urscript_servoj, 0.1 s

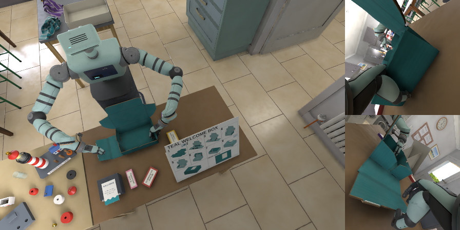R joints 67 57 -48 92 103 -51 -15, 617 -132 813, 20 17 -97, 41 88 24, 19, tips 12 16 91, 14 59 92, 5 36 63. L joints 63 68 -49 88 130 -57 -59, 603 222 796, 31 -13 -94, -7 98 -16, 10, tips 11 -26 104, 18 -47 104, 3 -49 104. Torso joints 136. Base. Camera 1029 251 1878, -44 10 -89, 29 96 -4
servoj([1.1657, 0.9998, -0.8377, 1.6137, 1.7960, -0.8961, -0.2655]) # right
rq_move(196) # right
set_thumb([0.012, 0.016, 0.091]) # right
set_index([0.014, 0.059, 0.092]) # right
set_middle([0.005, 0.036, 0.063]) # right
servoj([1.0944, 1.1783, -0.8510, 1.5310, 2.2666, -0.9954, -1.0296]) # left
rq_move(224) # left
set_thumb([0.011, -0.026, 0.104]) # left
set_index([0.018, -0.047, 0.104]) # left
set_middle([0.003, -0.049, 0.104]) # left
set_torso([0.136])
set_base([0.000, 0.000, 0.0000])

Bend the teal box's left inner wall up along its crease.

servoj([1.2124, 0.9820, -0.8539, 1.6286, 1.7670, -0.9095, -0.1863]) # right
rq_move(248) # right
set_thumb([0.018, 0.024, 0.088]) # right
servoj([1.0746, 1.1613, -0.8432, 1.5167, 2.2671, -0.9841, -1.0679]) # left
rq_move(255) # left
set_thumb([0.014, -0.042, 0.099]) # left
set_index([0.018, -0.043, 0.102]) # left
set_middle([0.003, -0.049, 0.103]) # left
set_torso([0.135])
set_base([0.000, 0.000, -0.0002])
